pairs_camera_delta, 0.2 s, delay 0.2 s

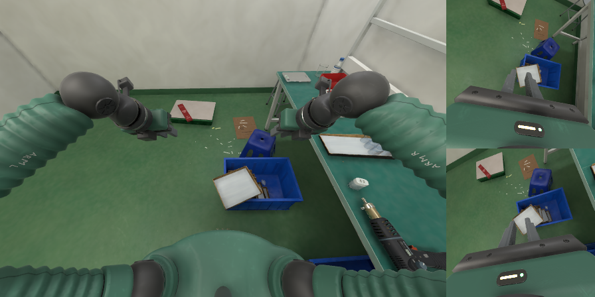R 186 -52 498, -12 13 98, 99 9 11, 25. L -180 -51 499, 12 13 98, 99 -8 -11, 25. Base. Head 0 52. Camera 1432, 0 -61 -79

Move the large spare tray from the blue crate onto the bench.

R: position x=+0 y=+24 z=+31 rotation rx=+0.0 ry=+0.0 rz=+0.0 | L: position x=+0 y=+24 z=+31 | base forward=+0 left=+0 turn_left=+0.0
